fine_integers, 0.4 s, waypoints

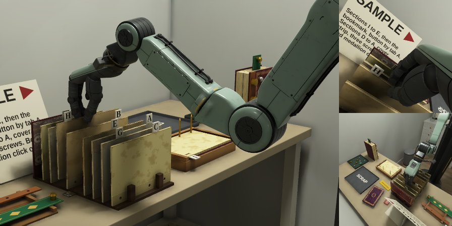R 515 498 167, 10 9 -99, 75 64 13, 0, tips 19 47 148, 30 66 149, 9 66 149, -14 49 73. Base. Camera -849 543 535, 95 -18 -26, -18 -98 1
51484,49845,16720,12895,28014,1826,0,1947,4740,14811,3016,6589,14947,856,6572,14924,-1363,4874,7252,0,0,0

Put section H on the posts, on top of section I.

53887,47289,23317,12927,28062,1651,0,2183,7059,13897,2883,5580,14511,723,5386,14339,-1365,5034,6849,-2,0,2
